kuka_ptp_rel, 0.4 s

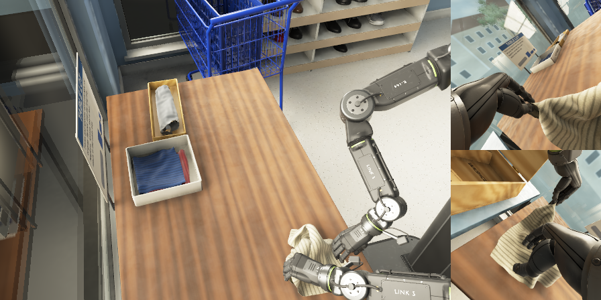R joints 70 7 -115 93 25 -69 103, 457 65 879, 2 0 -100, 99 15 2, 40, tips 13 13 104, 18 65 106, 3 65 105, -11 66 102, -23 68 91. L joints 76 30 -113 67 35 8 52, 653 86 947, 29 -31 -91, -63 65 -42, 0, tips 11 -32 105, 20 -40 105, 2 -40 106, -11 -38 102, -24 -40 92. Torso joints 843. Base. Camera 902 475 1906, -14 -66 -74, -97 24 -3

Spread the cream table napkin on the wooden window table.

R: PTP_REL {A1 -1.51, A2 -5.89, A3 1.11, A4 -7.30, A5 3.92, A6 -5.73, A7 6.37}
R: GRIP(39.4)
L: PTP_REL {A1 0.10, A2 -2.68, A3 -3.76, A4 -5.27, A5 -0.55, A6 5.04, A7 2.04}
